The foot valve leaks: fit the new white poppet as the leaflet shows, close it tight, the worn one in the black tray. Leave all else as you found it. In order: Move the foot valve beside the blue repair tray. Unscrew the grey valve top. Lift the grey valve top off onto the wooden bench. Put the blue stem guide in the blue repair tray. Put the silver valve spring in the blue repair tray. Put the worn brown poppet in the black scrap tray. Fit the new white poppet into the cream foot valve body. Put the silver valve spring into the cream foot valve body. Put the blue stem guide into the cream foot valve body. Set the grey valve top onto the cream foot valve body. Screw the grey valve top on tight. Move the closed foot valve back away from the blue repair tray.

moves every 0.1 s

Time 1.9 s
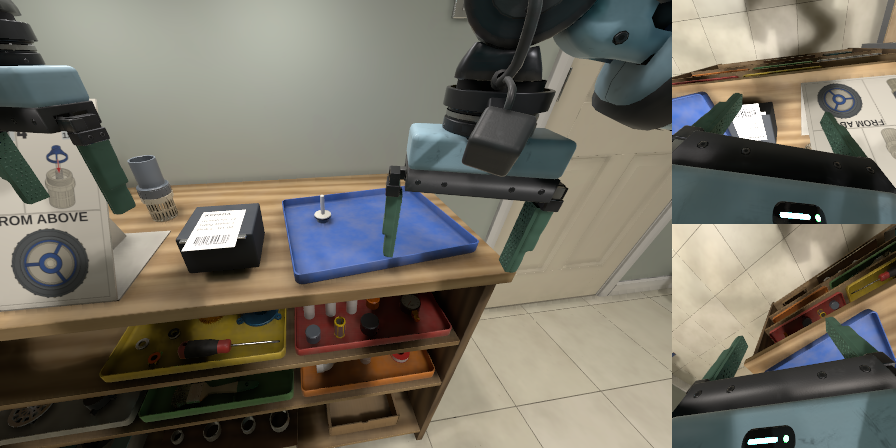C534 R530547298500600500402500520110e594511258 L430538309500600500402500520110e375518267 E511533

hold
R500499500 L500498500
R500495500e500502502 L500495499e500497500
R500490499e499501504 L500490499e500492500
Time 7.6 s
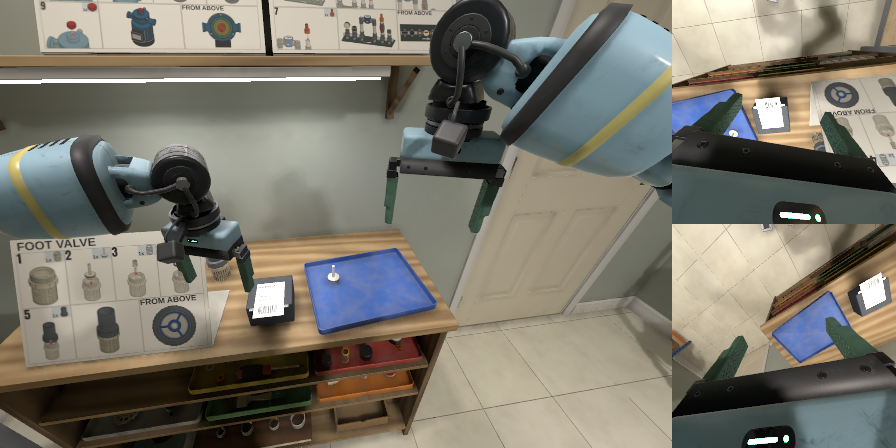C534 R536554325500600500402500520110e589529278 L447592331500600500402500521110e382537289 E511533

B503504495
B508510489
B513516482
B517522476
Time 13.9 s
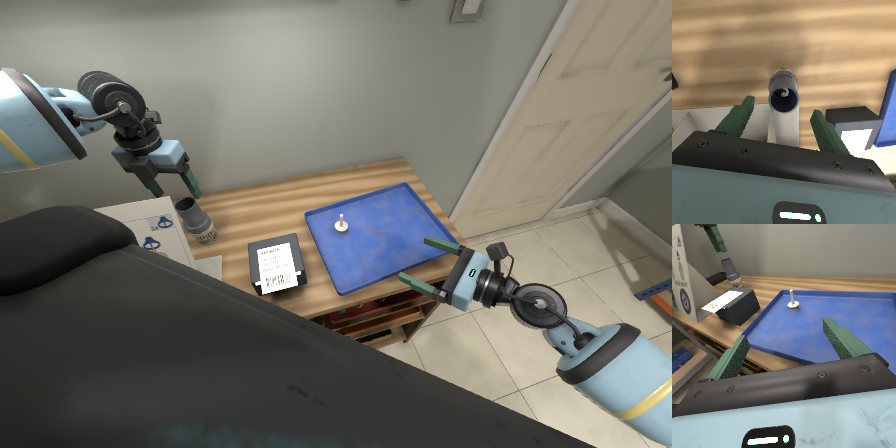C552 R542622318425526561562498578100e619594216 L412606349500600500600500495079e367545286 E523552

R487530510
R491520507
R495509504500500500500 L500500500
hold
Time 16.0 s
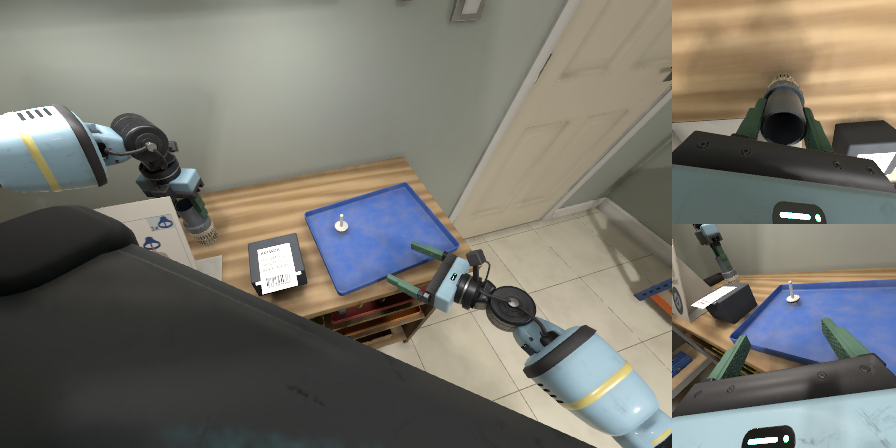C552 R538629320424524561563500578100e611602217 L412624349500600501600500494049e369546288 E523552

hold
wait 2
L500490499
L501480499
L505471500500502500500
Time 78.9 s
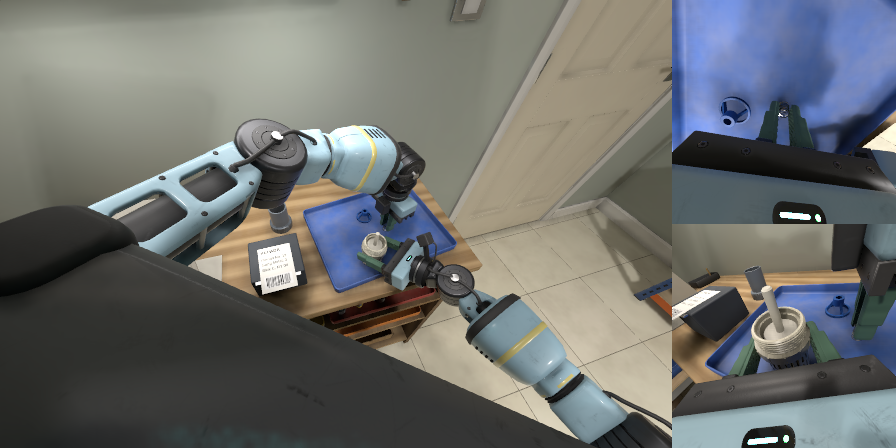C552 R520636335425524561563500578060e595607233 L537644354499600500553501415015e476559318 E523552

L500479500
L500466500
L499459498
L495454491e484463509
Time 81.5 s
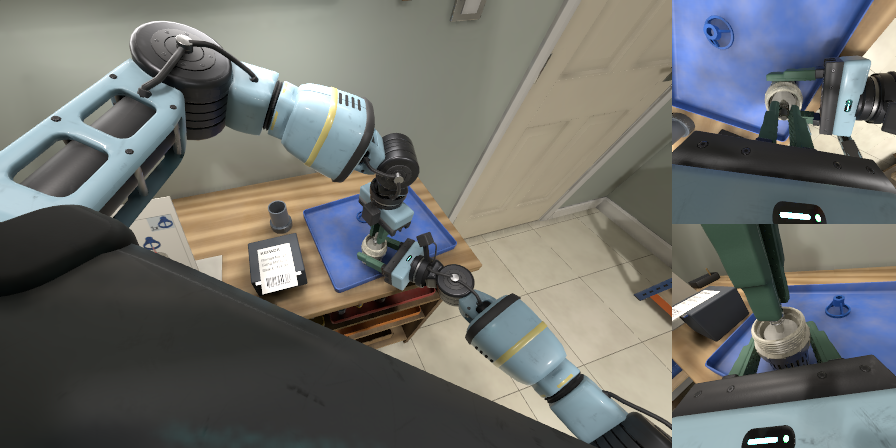C552 R520636335425524561563500578060e595607233 L526625330499600500553500415015e456535325 E523552

L499510500
L500507500
L500504500
hold
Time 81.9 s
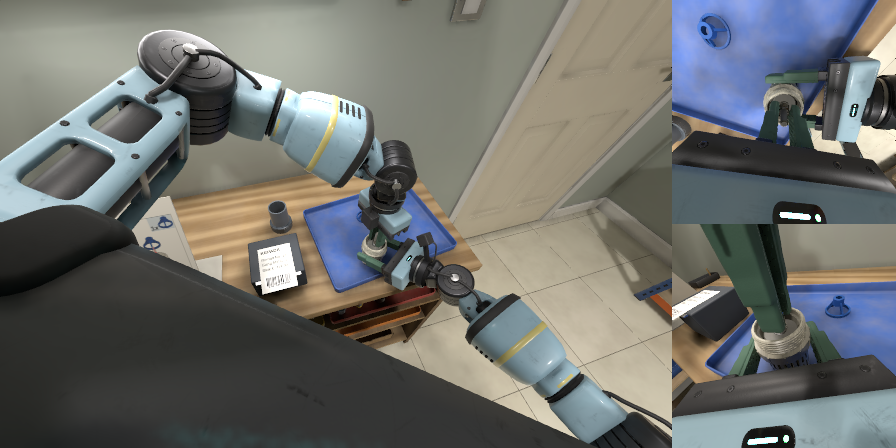C552 R520636335425524561563500578060e595607233 L526627330500600500553500415015e457537325 E523552

hold
L500500500500500501510
hold
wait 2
L500499500
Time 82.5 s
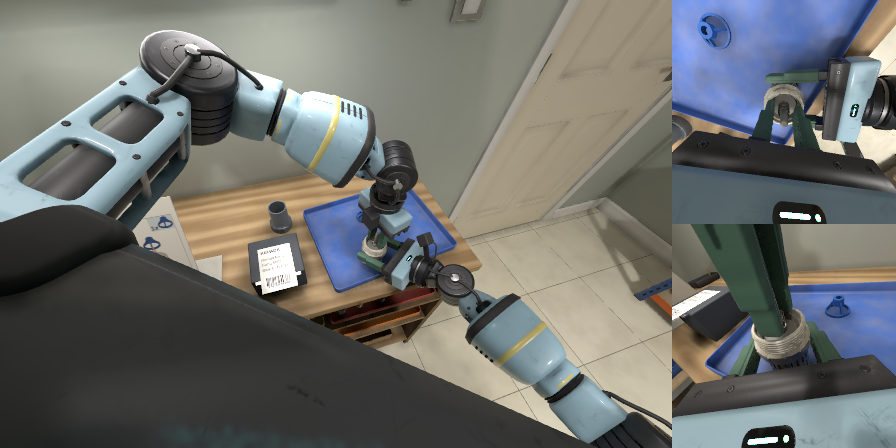C552 R521636335425524561563500578060e595607233 L526627330499600500553501415025e457537325 E523552

L500491500
L500482501
L499476509
L498476519500500500503
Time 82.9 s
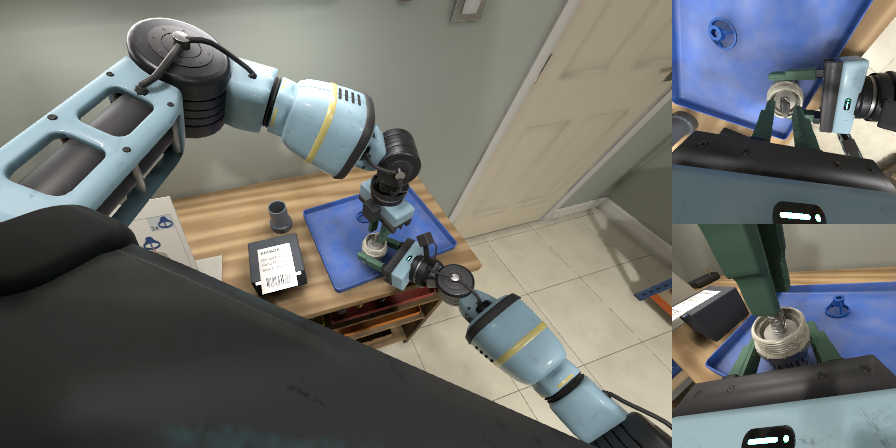C552 R521636335425524561563500578060e595607233 L526621332499600500553501415025e456534325 E523552

L497486532
L496499543500500500503
L495507548
L496508548
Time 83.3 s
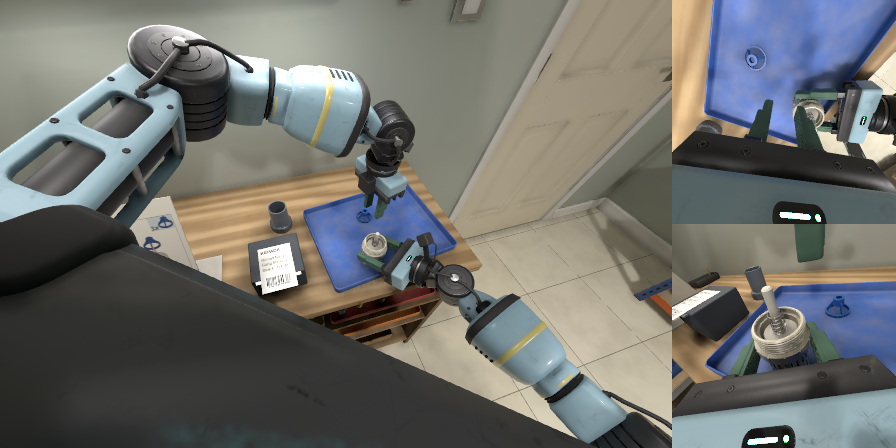C552 R520636335425524561563500578060e595607233 L524619349499600500553501415031e456537326 E523552

L497511542
L498516535
L498523524
L499526513
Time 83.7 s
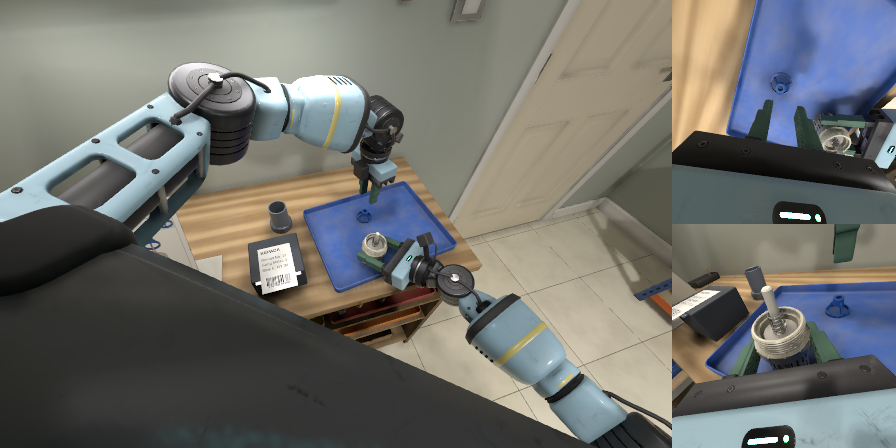C552 R521636335425524561563500578060e595607233 L523626364499600500553501415031e462546325 E523552

L500524505
L500518502
L500511500
hold
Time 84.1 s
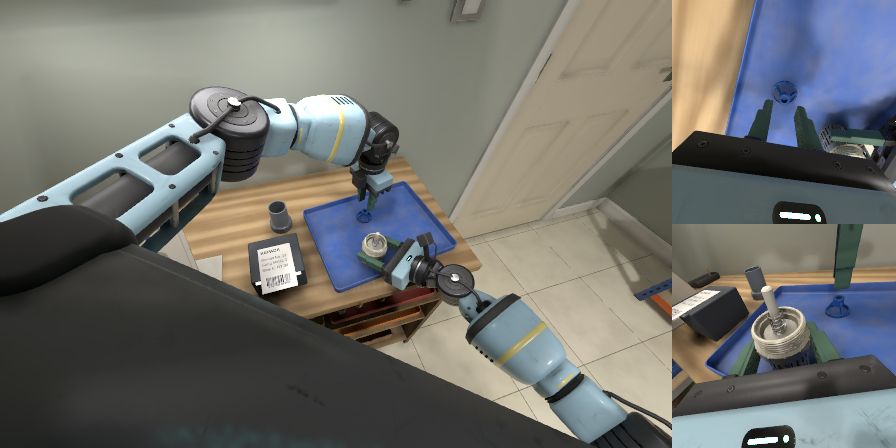C552 R521636335425524561563500578060e595607233 L523634365498600500553501415031e464552324 E523552

hold
hold
hold
L500508500500500499500
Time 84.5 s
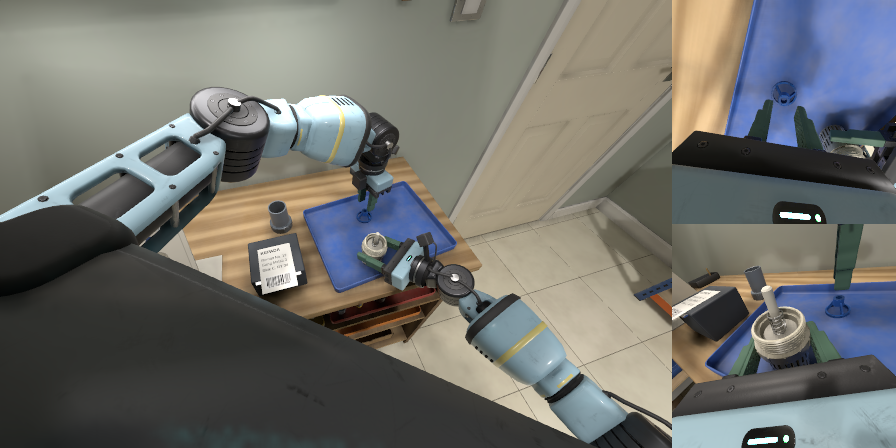C552 R521636335425524561563500578060e595607233 L523634365499600501553501415031e464552324 E523552

L501517501
L501520501
L501516500
L500509500
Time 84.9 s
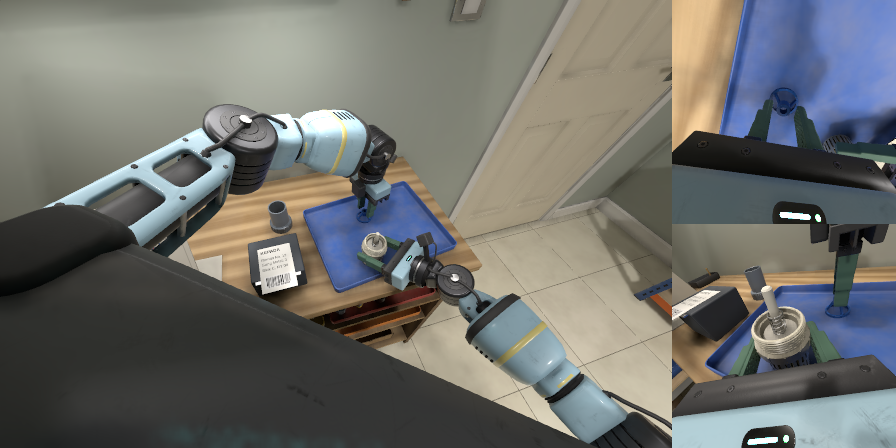C552 R520636335425524561563500578060e595607233 L523642365499600500553501415031e466557322 E523552

L500503500
hold
L500501500500500500484
L500500500
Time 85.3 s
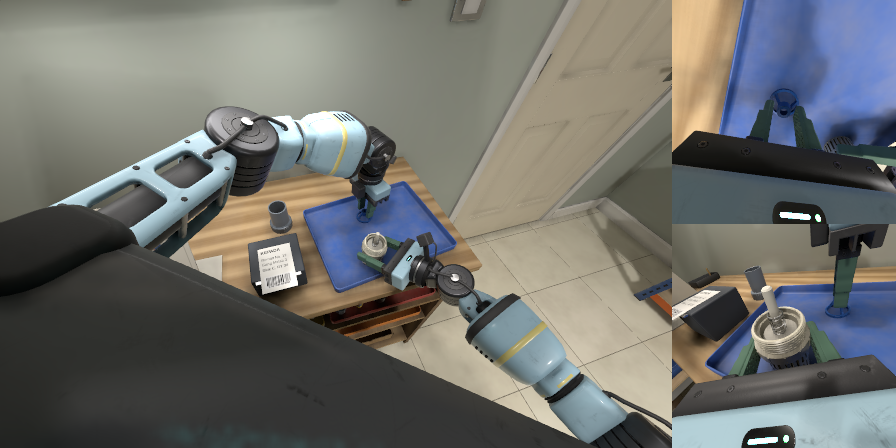C552 R521636335425524561563500578060e595607233 L523642366499600501553501415021e466557322 E523552

hold
hold
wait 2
L500490500
L500477500
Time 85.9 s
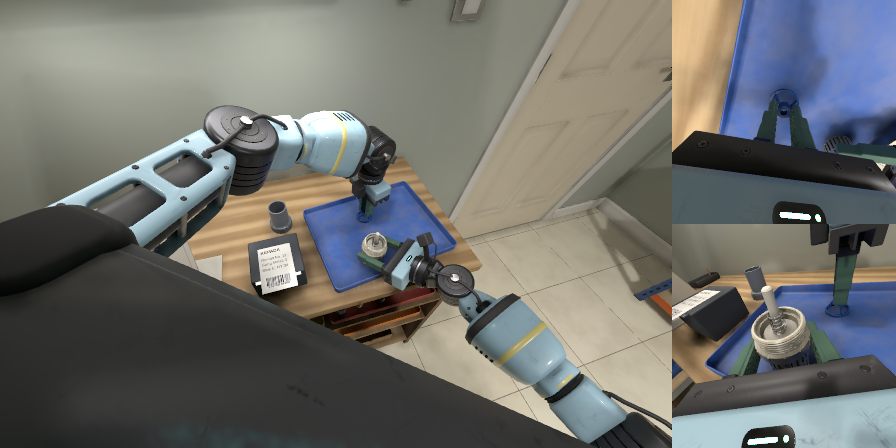C552 R520636335425524561563500578060e595607233 L523640365499600500553501415018e466556322 E523552

L500461500e491471506
L499454496
L501453485
L502460471
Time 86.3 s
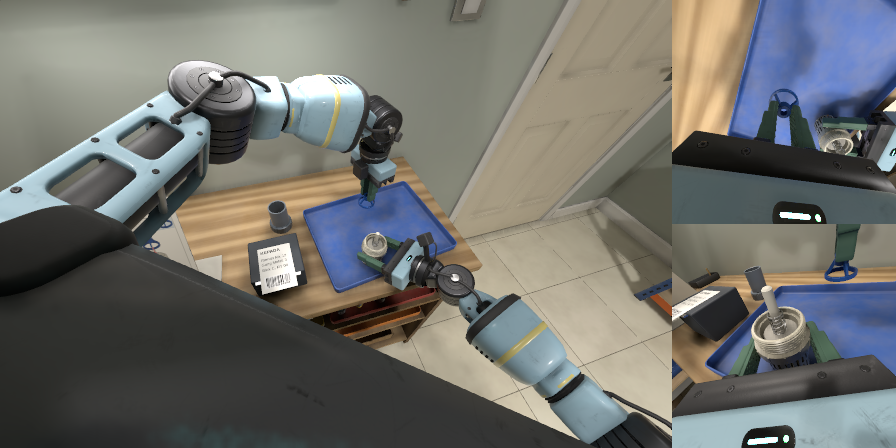C552 R520635335425524561563500578060e595607233 L523622363500600501553501415018e460542325 E523552

L503469458
L504477451
L504483448
L504487450
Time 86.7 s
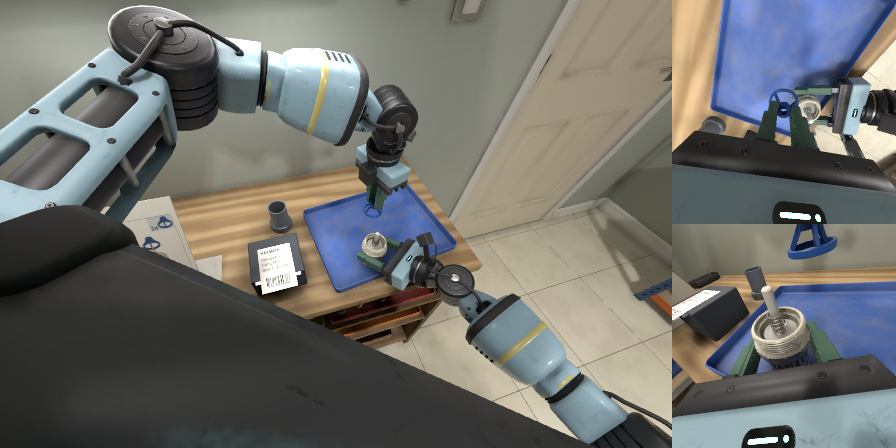C552 R520635335425524561563500578060e595607233 L525611343500600501553501415018e453531325 E523552

L504497459
L503507471
L502515484e506502499
L501516494
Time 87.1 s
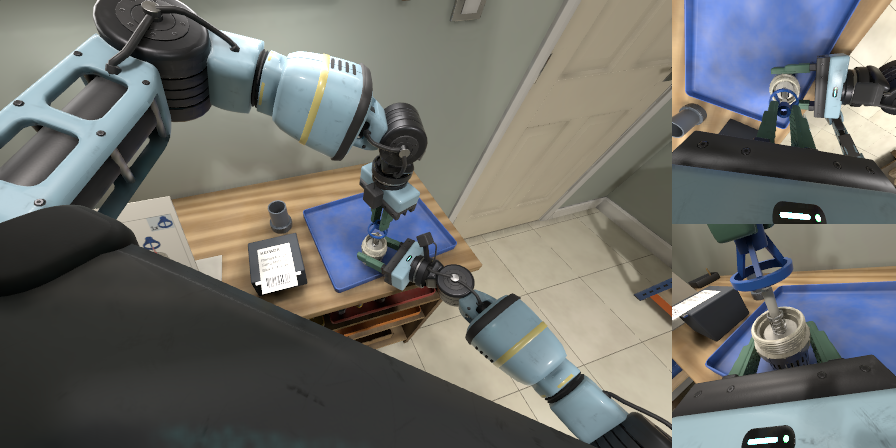C552 R521636335425524561563500578060e595607233 L526613330500600501553501415018e454529325 E523552

L500510499
hold
hold
hold
hold
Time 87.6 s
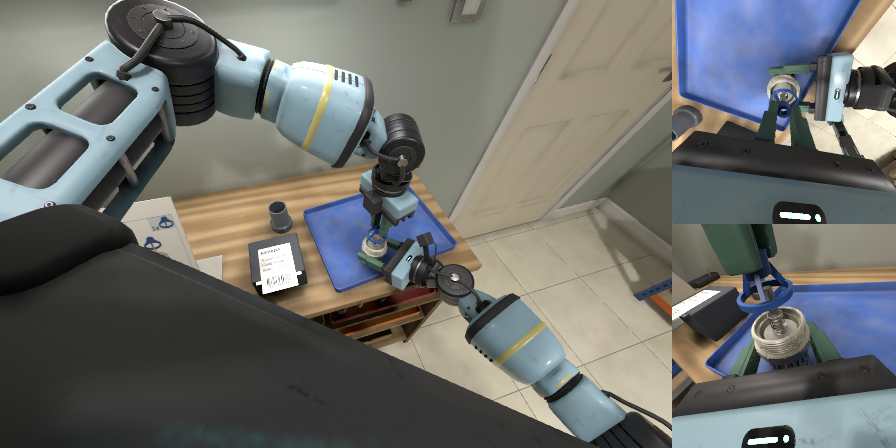C552 R521636335425524561563500578060e595607233 L526616330500600500553500415018e454530325 E523552

L501501501499500501500
L502503502499500502500
L501505501
L500506500
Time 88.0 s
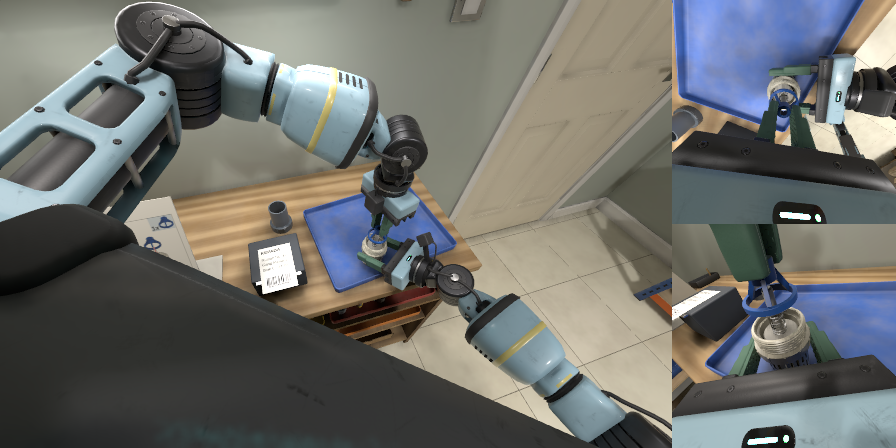C552 R521636335425524561563500578060e595607233 L526617331498600499553501415018e456531325 E523552

L500507500
L500508500
L500509500
L500508500
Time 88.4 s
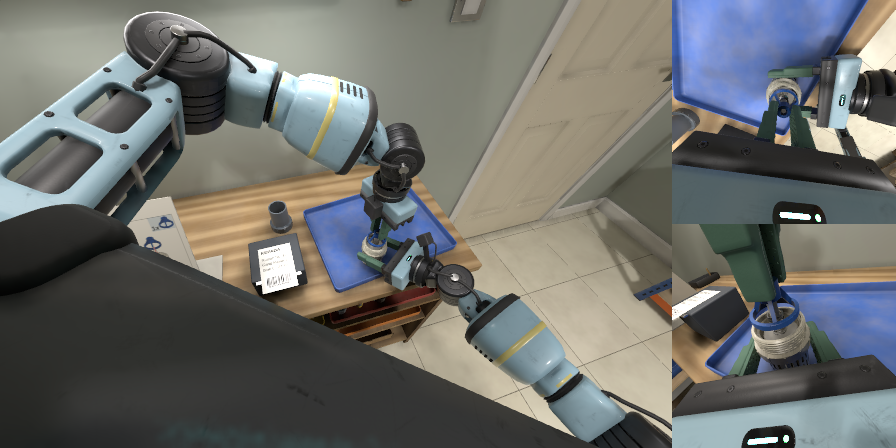C552 R521636335425524561563500578060e595607233 L526621331498600499553500415018e456533325 E523552

hold
L499502500
hold
hold
hold
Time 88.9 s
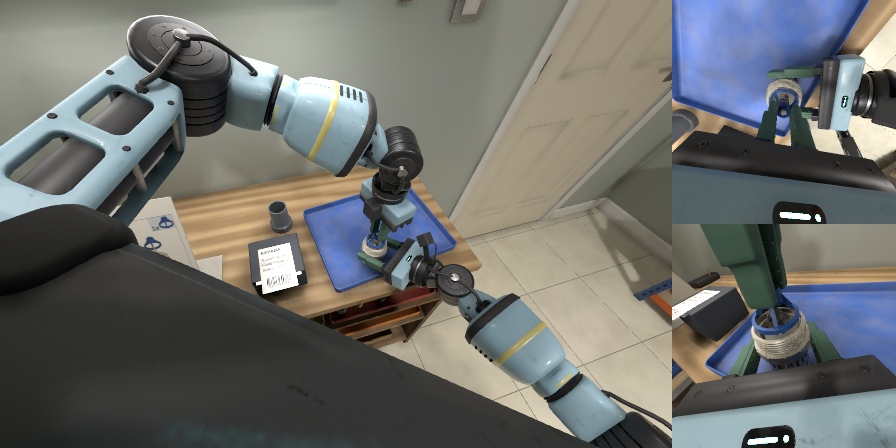C552 R521636335425524561563500578060e595607233 L526621331498600499553501415018e456534325 E523552

L500500500500500499500
L500500500501500499500
L500502500501500499500
L500504499
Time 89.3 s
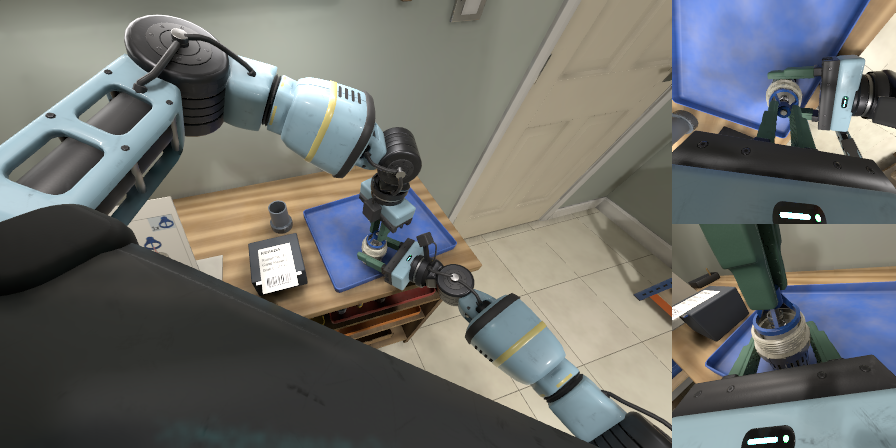C552 R521636335425524561563500578060e595607233 L526622331499600500553501415018e456534325 E523552

L499505500
L500505500
L500503500
hold
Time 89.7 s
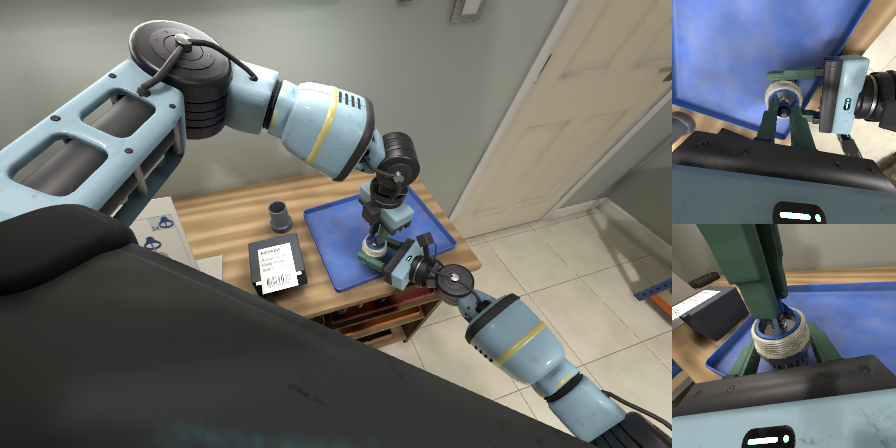C552 R521636335425524561563500578060e595607233 L526624330499600500553500415018e456535325 E523552

hold
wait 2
L500500500500500500511
hold
hold
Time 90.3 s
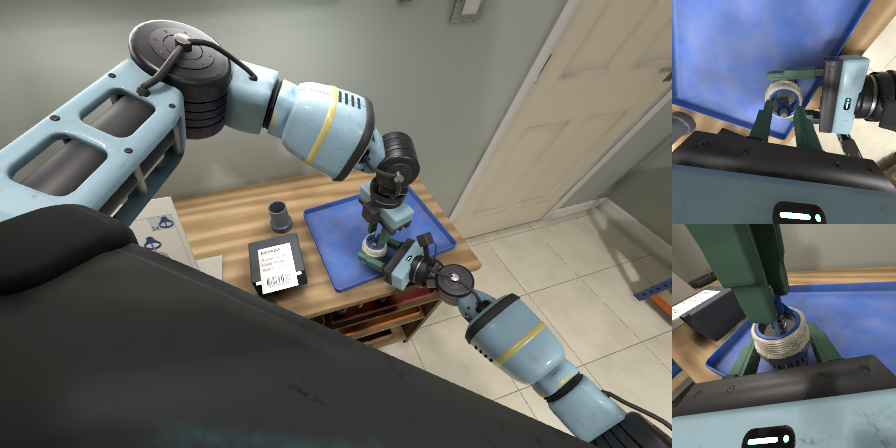C552 R521636335425524561563500578060e595607233 L526624330499600500553500415029e456535325 E523552

hold
L499494500
L498484501
L488480506500500500506
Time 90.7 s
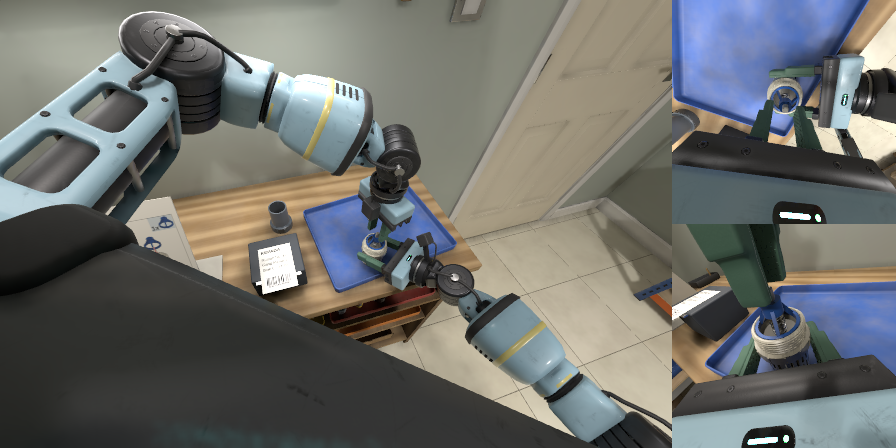C552 R521636335425524561563500578060e595607233 L525619331499600500553501415029e455533325 E523552

L471486513
L457492519500500500507
L451497521e456495501
L450499522500500500507e456496499
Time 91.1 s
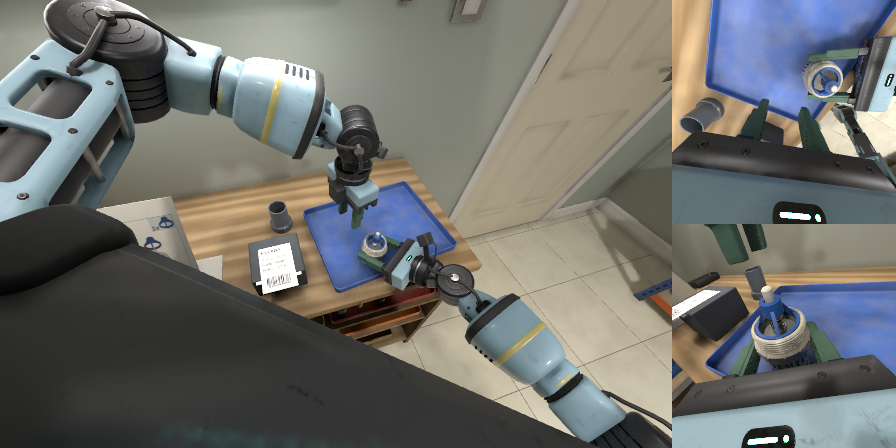C552 R521636335425524561563500578060e595607233 L509616338500600501553501415042e439530326 E523552

L450501522e457499497
L450501523499500500507e459502495
L449499523e459502492
L449500523500500500507e462503491
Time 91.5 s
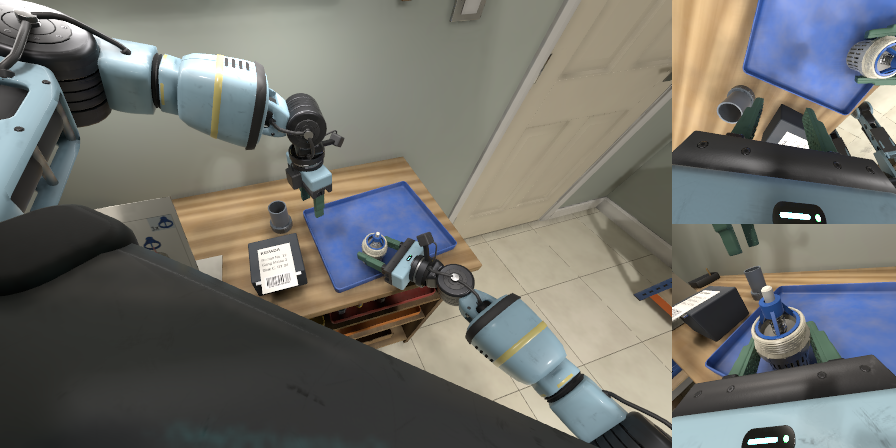C552 R521636335425524561563500578060e595607233 L488616348500600500553500415056e420530324 E523552

L450501522e464504490
L453503521500500501505e469505490
L457505520e472511490
L468511515500500500500e479516493
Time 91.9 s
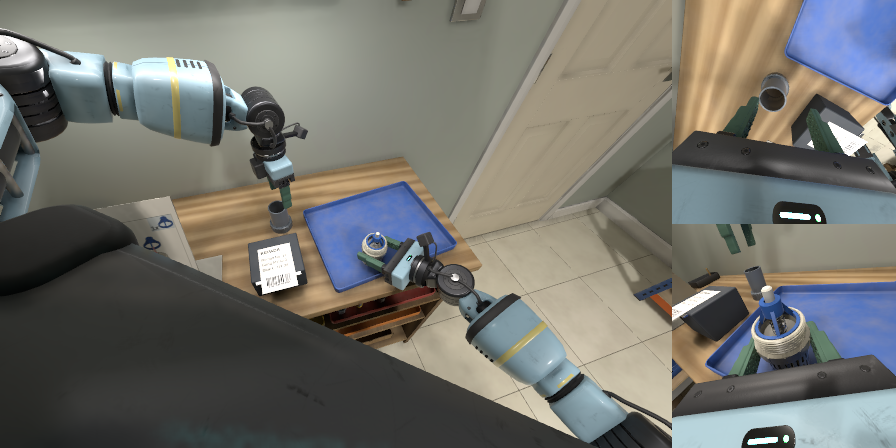C552 R521636335425524561563500578060e595607233 L465618359499600500553501415068e406533320 E523552

L482517508
L494515503
L499506501
hold
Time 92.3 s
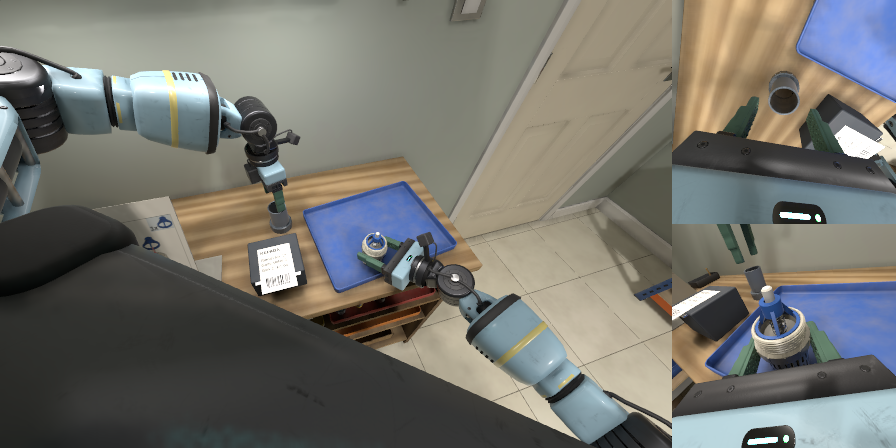C552 R520635335425524561563500578060e595607233 L462622360499600500553500415068e404537319 E523552

hold
hold
hold
L500508500
L500517500
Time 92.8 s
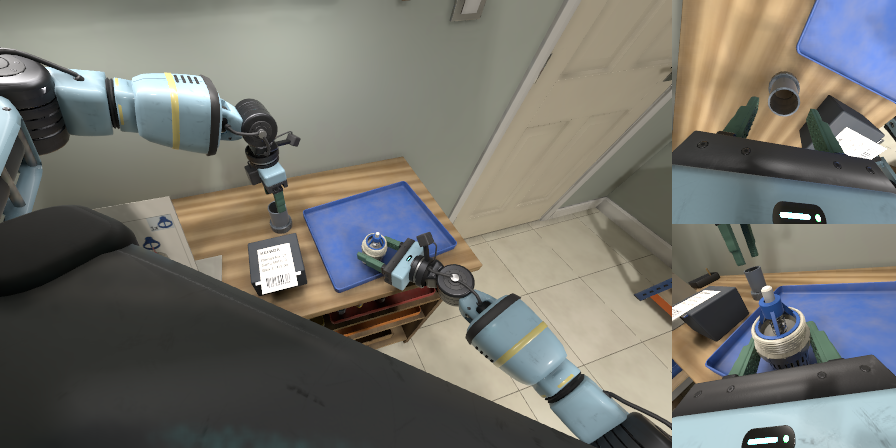C552 R520635335425524561563500578060e595607233 L462624360499600500553501415068e404537319 E523552

L500521500
L500520500
L500520500
L500520500
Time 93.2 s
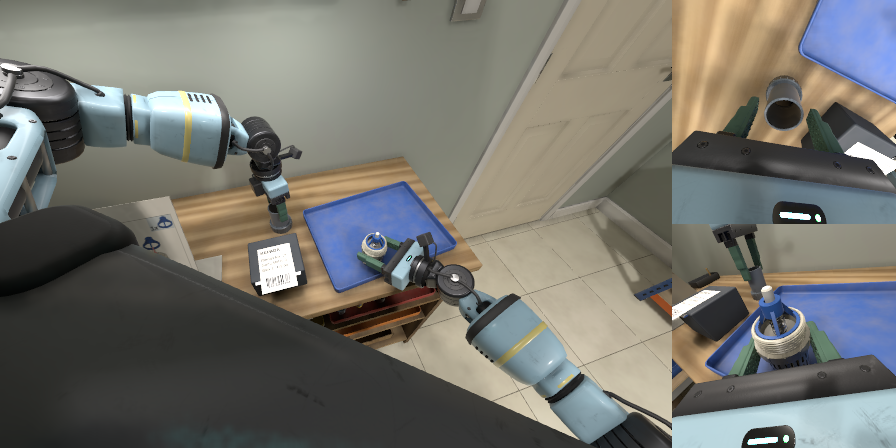C552 R520635335425524561563500578060e595607233 L462633360499600500553500415068e406541320 E523552

L499518500
L499516501
L500509500
hold
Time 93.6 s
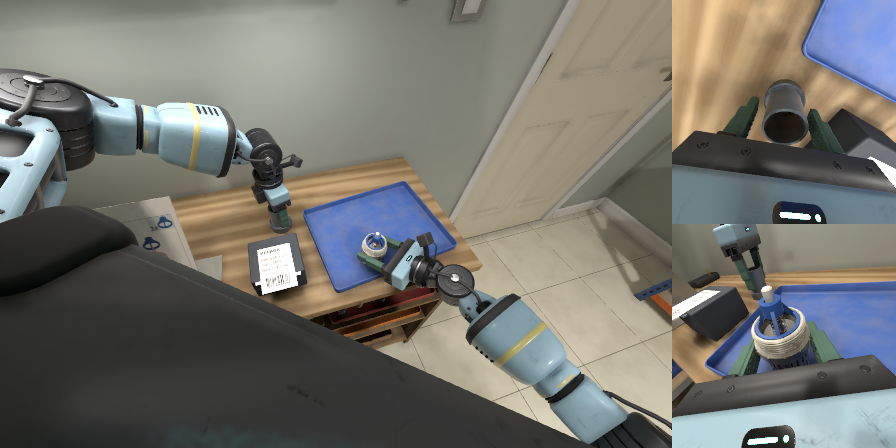C552 R520635335425524561563500578060e595607233 L462639359499600500553500415068e407545321 E523552

hold
L500500500500500500470
hold
hold
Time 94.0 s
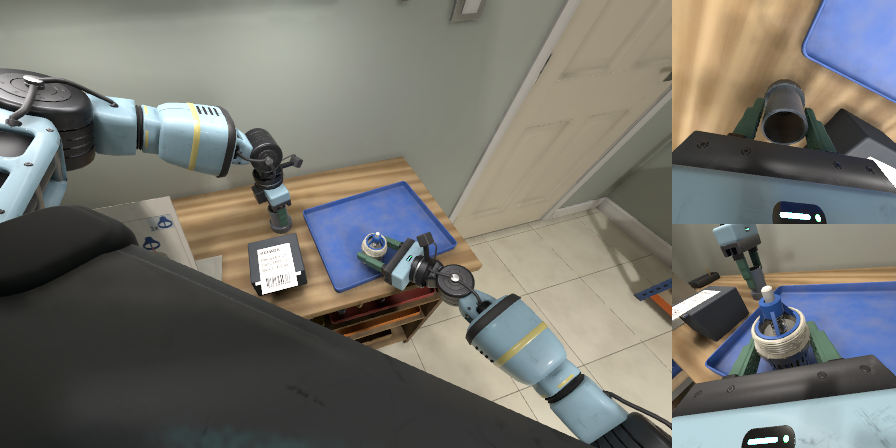C552 R520635335425524561563500578060e595607233 L462639360499600500553500415049e407545321 E523552

hold
hold
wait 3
L500490500
L500478500
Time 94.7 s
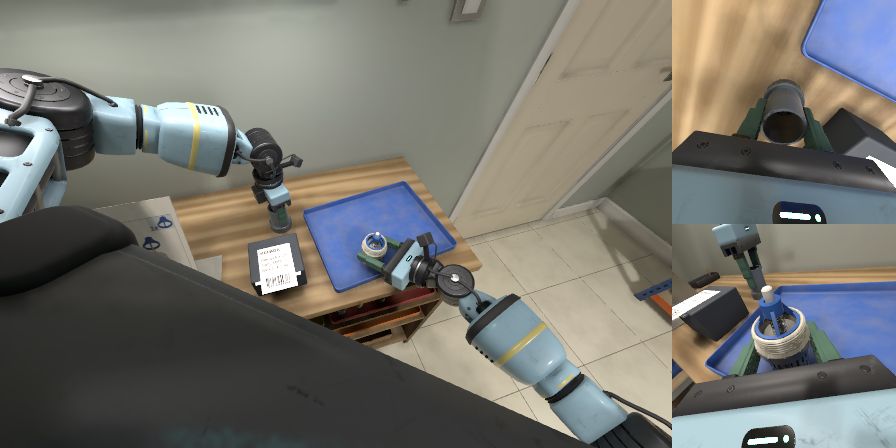C552 R520635335425524561563500578060e595607233 L462637359499600500553500415048e407544321 E523552

L500464500e493481496
L502456498
L513455494
L525463488
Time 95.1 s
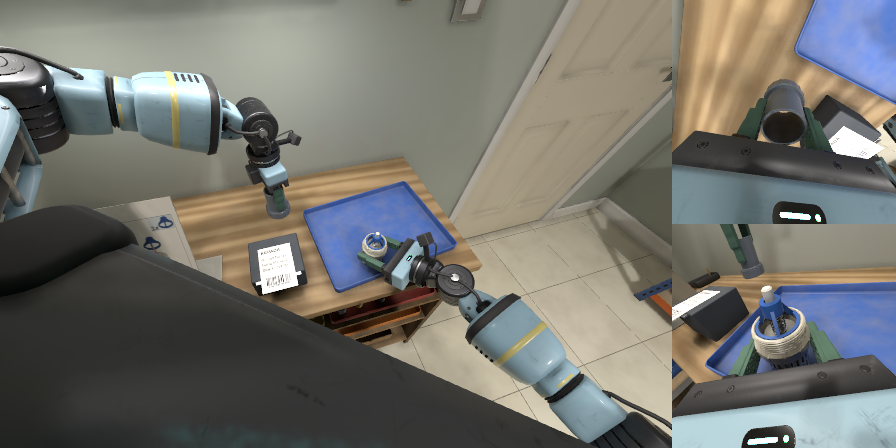C552 R521636335425524561563500578060e595607233 L465620359500600500553500415048e404536319 E523552

L537473483
L545483480
L548488478e532489510
L547489478500500500500
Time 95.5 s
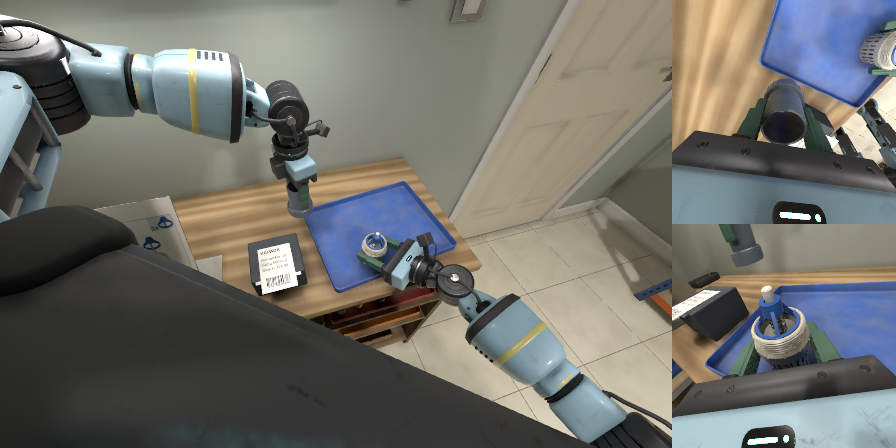C552 R520636335425524561563500578060e595607233 L482611350499600500553500415048e415531322 E523552

L547489479
L548489478
L548490478
L548491478e543493503
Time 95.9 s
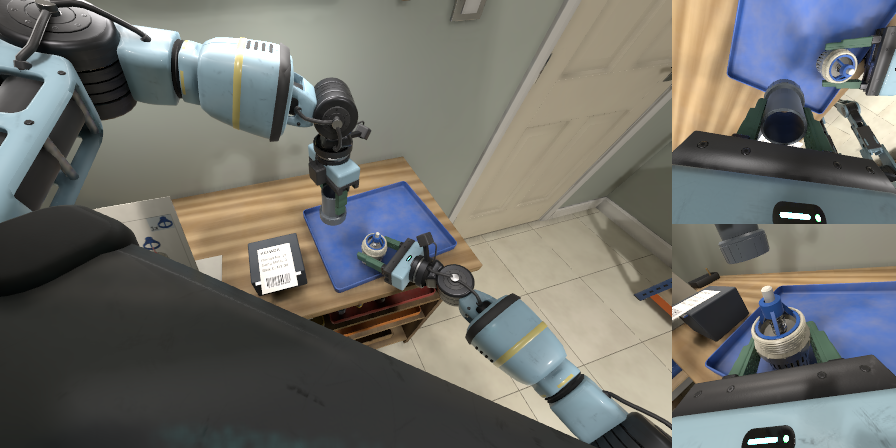C552 R520636335425524561563500578060e595607233 L503607341499600500553501415048e431528325 E523552

L548493478e544494501
L546496479e542497499
L537503483
L528507488
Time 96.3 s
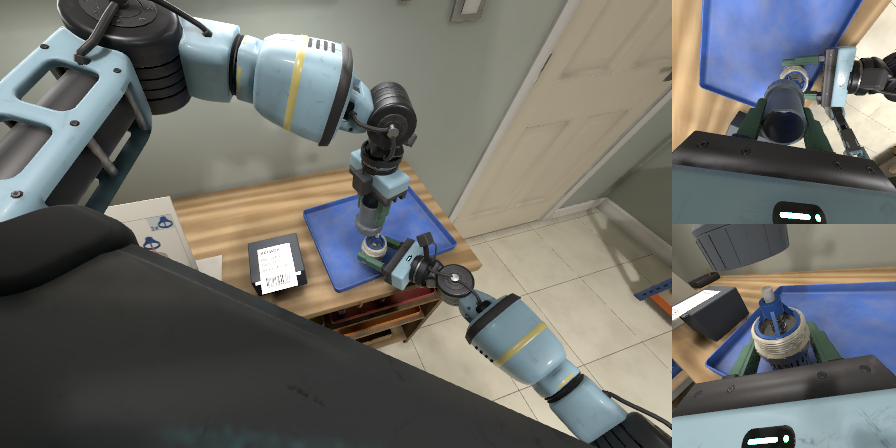C552 R520636335425524561563500578060e595607233 L522606332499600500553500415048e448527325 E523552

L515515494
L505519498
L500520500
L500517501
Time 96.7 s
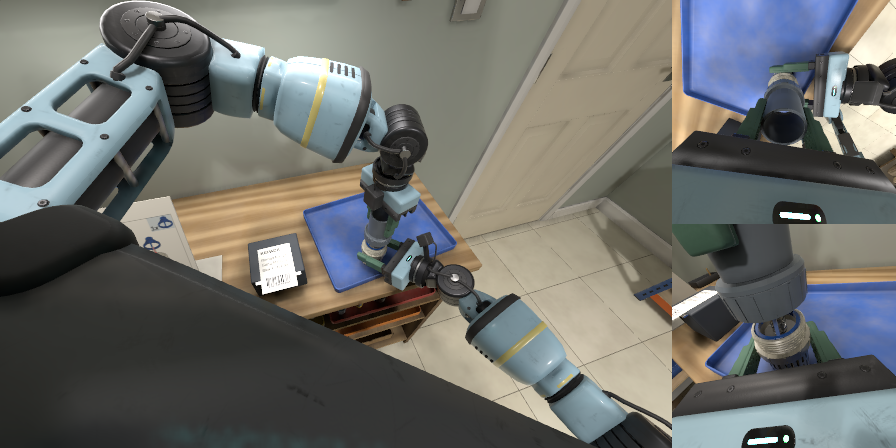C552 R520636335425524561563500578060e595607233 L526613330499600500553500415048e453531325 E523552

L500509500
hold
hold
L500500500
hold
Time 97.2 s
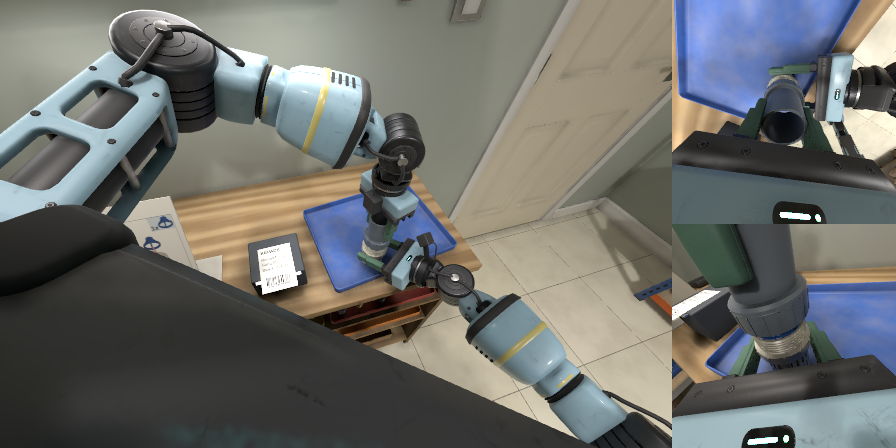C552 R521636335425524561563500578060e595607233 L526615330500600500553500415048e453533326 E523552

hold
hold
L499503501500500501500
L499507501
L500509501500500501500
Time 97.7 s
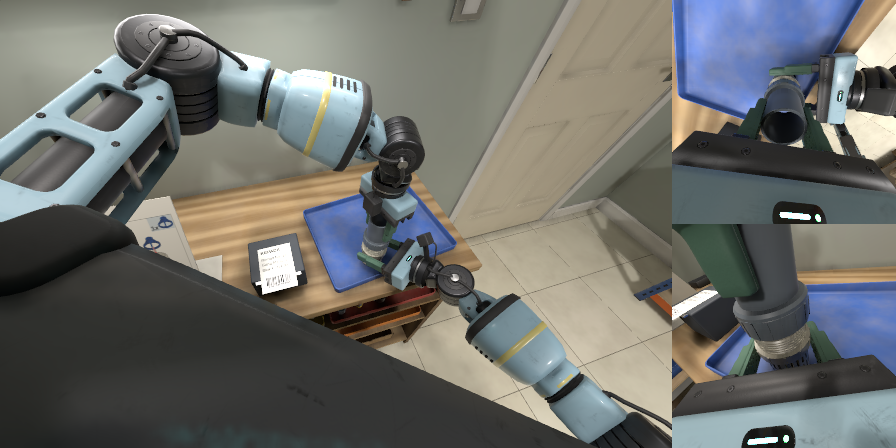C552 R520636335425524561563500578060e595607233 L526617330499600500553501415048e454534326 E523552

L500508500
L500508500
L499507500500502500500
L500504501500513500500
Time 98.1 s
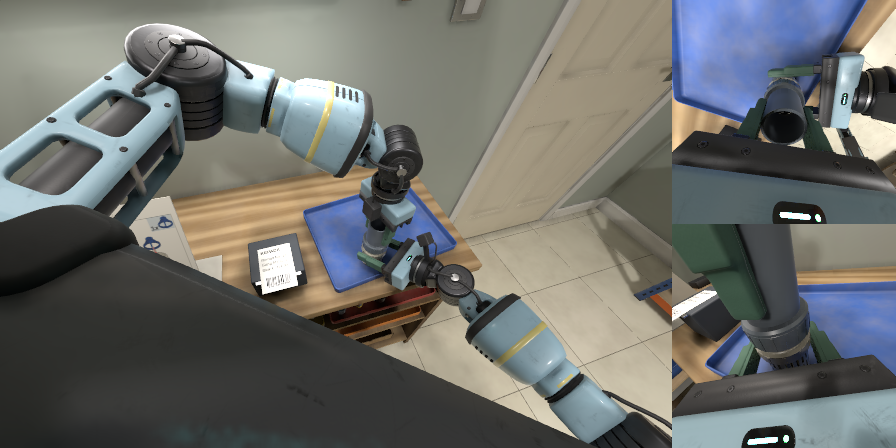C552 R521636335425525561563500578060e595607233 L526621330498600500550501413048e455536326 E523552

L500501501500527500500
L500500500500540500500e500501500
L500501500500549500500
L500500501500552500500
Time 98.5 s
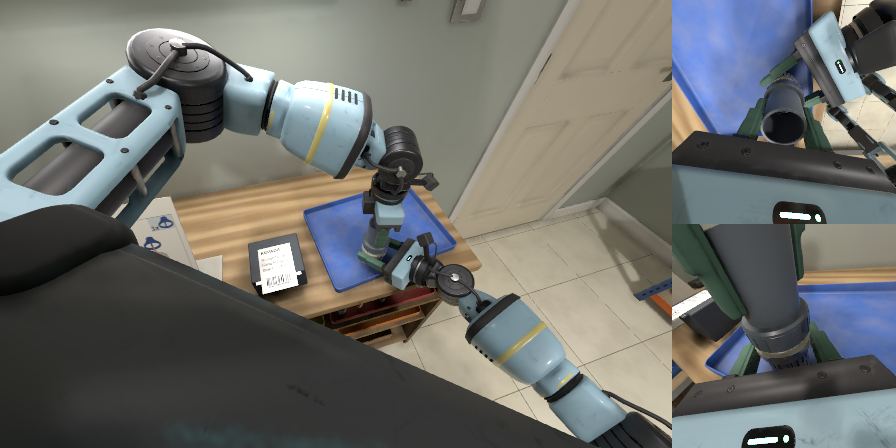C552 R521636335425524561563500578060e595607233 L526621330498600501490500401048e454537326 E523552

L500501501499553501500
L501500501499554501500e500501500
L501501500500553500500
L500501500500553500500
